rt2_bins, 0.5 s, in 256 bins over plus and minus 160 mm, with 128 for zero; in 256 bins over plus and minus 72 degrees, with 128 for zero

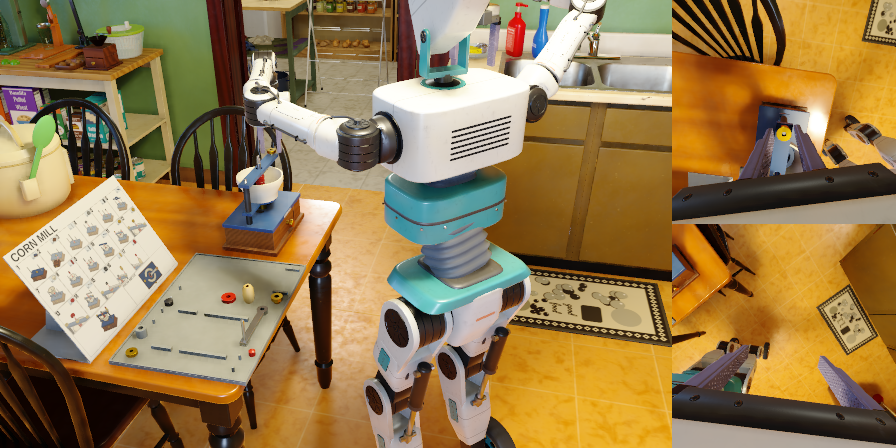R 364 -355 1215, 0 0 -100, 0 -100 0, 128. L 617 189 999, 0 0 -100, -50 -87 0, 37. Base. Camera -1022 916 1732, 76 -43 -49, -51 -86 -3

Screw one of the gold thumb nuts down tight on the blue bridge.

0 128 128 128 128 128 128 0 128 128 128 128 128 234 181 128 128 128
